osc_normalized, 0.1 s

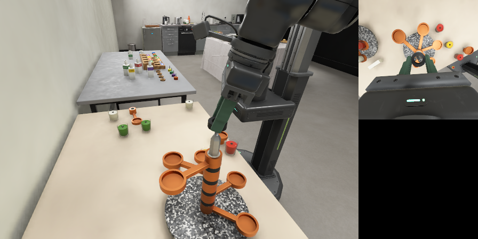R 493 550 315, 24 -10 -97, -39 -92 0, 35. Camera 628 842 502, -16 -84 -51, -98 18 0

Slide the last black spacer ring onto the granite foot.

[-0.006, 0.002, -0.050, 0.000, 0.000, 0.000, 0.54]
